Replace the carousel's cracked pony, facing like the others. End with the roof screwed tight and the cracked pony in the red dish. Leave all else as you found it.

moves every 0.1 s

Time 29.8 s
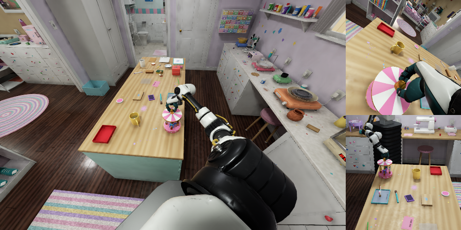C547 R498652403501600500404501528019t516528624i524561625m507563625r490542556l478542551e548607324 E456547

R500500500500460500500
R500500499500467501500
R500499499499482501500
hold
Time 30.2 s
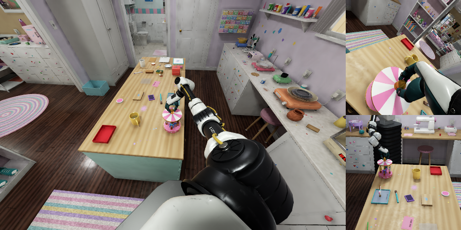C547 R498652403500600500401500484019t516528624i524561625m507563625r490543556l478542551e535599332 E456547

hold
R499500499500500499500
hold
hold
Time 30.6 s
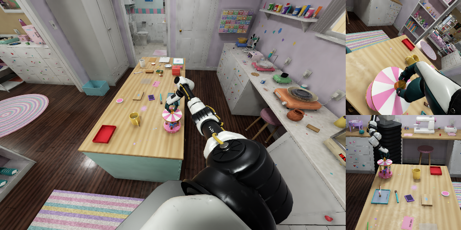C547 R498652403501600500401500484019t516528624i524561625m507562625r490543556l478542551e534599332 E456547

R500500499500502500500t499514496i498494498m499493497
R500500499500503500500t499505499i499498499m500497499
R500500499500505500500t500499500i500501500m500501500
R500500500500510500500t501497500i501503500m500503500
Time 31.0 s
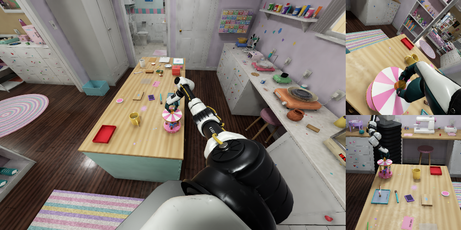C547 R498652403501600500401500488021t515527625i524562625m507564626r490543556l478542551e536600331 E456547

R500500500500524500500t501495500i500505500m500505500
R500501499500537500500t500495500i500508500m500507500r500499502l500499501
R500501498500543500500t499498500i499508500m500505500r500498506l501498505
R499500498500544500500t499500500i499504500m500502500r500498504l500498504
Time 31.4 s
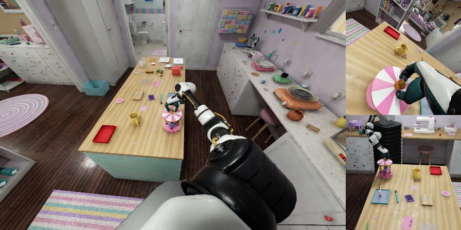C547 R498652403501600499405501532033t516522625i524570625m506570626r490542558l478541552e549607323 E456547

R499500499501544501500t499501500i499500500r500497504l501498506
R499501499501545501500r500498504
R499501499500546500500i500499500l501499504
R499501499500549500500
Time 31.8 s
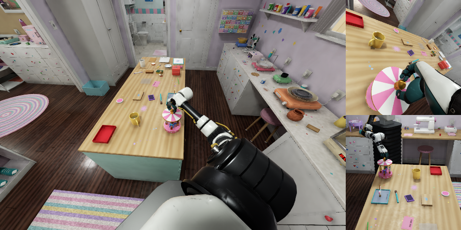C547 R498652403500600500443500582033t515523625i523570625m506570626r490539564l479539558e551615315 E456547

R500501499500553500500r500500502l500500501
R500501499500556499500r500501501
R500501500499557499500r500501501
R499501499499557499500r500501501
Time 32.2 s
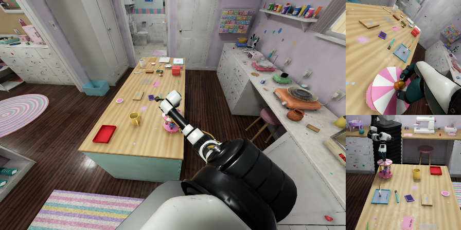C547 R498652403499600500515500599033t515523625i524570625m506570626r490540565l479539559e534622310 E456547

R499501499499557499500
R499501498499558499500
R499501498499557498500
R499501498499552498500t500505500i500495500m500494500
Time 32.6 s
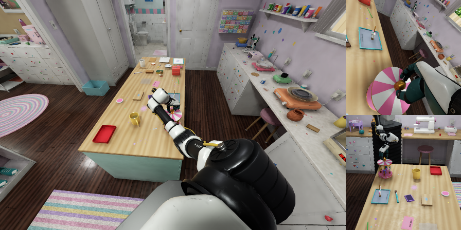C547 R498652403499600500582501558033t515523625i524570625m506570626r490540566l479539559e512616316 E456547

R498500498499544499500
R499500498499539500500t500505500i500495500m500494500
R500499497499530500500t500499500i500495500m500494500
Ri500495500m500499500
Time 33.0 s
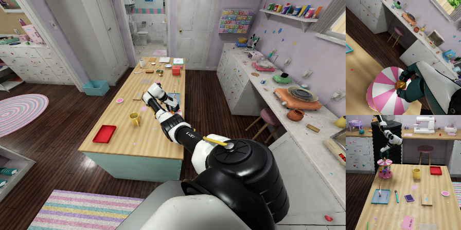C547 R498652403499600500600501506023t515526625i524564625m507565626r490540566l479539559e500601325 E456547

R500500498500503499500i500495500m500499499
R499500498500497499500t501507499i500498499m500495498
R499500498500491500500t501513497i499497498m499493497r500500497l501501498
R499500499500478500500i499496498
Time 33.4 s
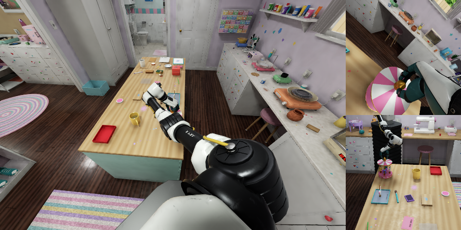C547 R498652403500600500600500508021t516527624i524563625m507563626r490540565l479539559e500602324 E456547

R500500499500467500500t500512497i499494498m499492497r500500497l501500497
R500500499500458500500r500500497l500500498
R500500499500451501500l500500498
R500500499500445501500t499511497r500500497l500500498
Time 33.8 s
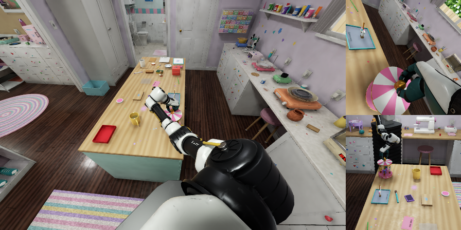C547 R498652403500600499580501560020t516528624i524562625m506563625r490540561l479540556e512616315 E456547

R500500499501443500500t499513496i499494498r500500497l501501498
R499500499501443500500t499515496i499493498m500492497l501501498
R499500499500443500500t499517495m500491496r500501497l500501498
R500500499500443500500l500500498
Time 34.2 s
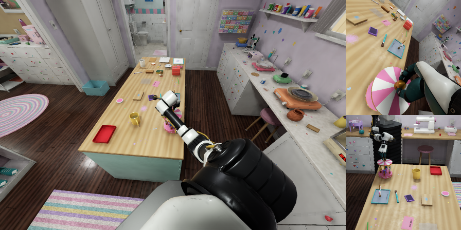C547 R498652403501600499512500599019t516528624i524562625m506563625r490541558l479541553e534622310 E456547

R500500499500443501500l500501498
R499500499500445501500r499501499l500501499
R499500499499449501500
R500500499499453501500
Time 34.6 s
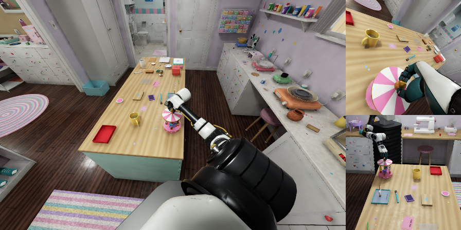C547 R497652403501600500439501579019t515528624i524562625m506563625r490542557l478542551e551614315 E456547

R500500499499455501500m500490496r500502499
R500500500499455501500
R500500500499457501500
R500500500500459501500
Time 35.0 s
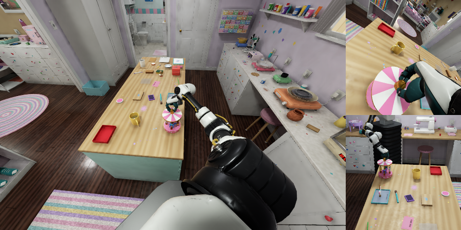C547 R498652403501600500404501528019t515528624i524562625m506563625r490543556l478542551e548607324 E456547

R500500500500460500500
R499499499499467500500
R499499499499482500500t498516495
hold
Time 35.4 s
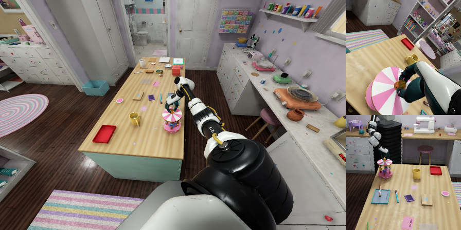C547 R498652403500600500401500484019t516528624i524562625m506563625r490543556l478542551e535599332 E456547

hold
R499499499500502500500t498513496i499495498m500492497
R499500499500504500500t500505499i499498499m500497499
R500500499500506500500t500499500i500501500m500501500
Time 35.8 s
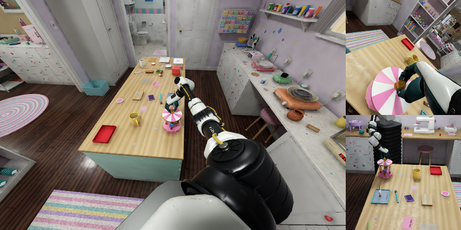C547 R498652403500600500401500486020t515527624i524562625m506563625r490543556l478542551e536600332 E456547

R500500500500510500500t500497500i500503500m500503500
R500500500500523499500t500496500i500505500m500505500
R501501500500536499500t500496500i500507501m500506500r500500503l500499503
R500501498500544500500t500498500i500506501r500498506
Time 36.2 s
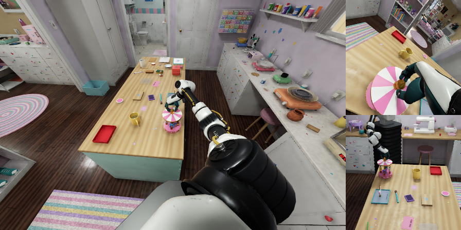C547 R498652403501600500401501516029t515523624i524567625m506568625r490543557l478541552e545605326 E456547

R499500498500545501500i500503500r500496505l501497504
R498500498500545501500t500501500r500498505l501499504
R499501499500546501500r500501503l500499504
R499501499500547500500r500501503
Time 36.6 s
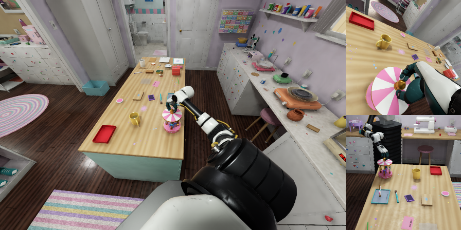C547 R498652403500600499431501572032t515523624i524570625m506570625r490541563l479539557e553612317 E456547

R500501499500549500500r500500502l500500502
R500501499500553499500
R500502500500556499500r500499501
R499501500500557499500
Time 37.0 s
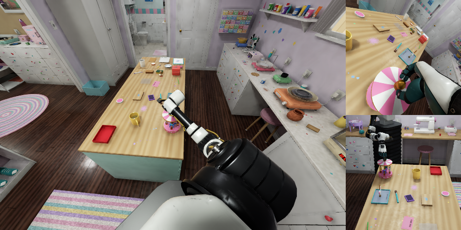C547 R498652403499600500496500600032t515523624i524570625m506570625r490541565l478539559e539621311 E456547

R499501499500558499500
R499501498499557499500
R499501498499557499500
R499501498499557499500t500501500m500498500
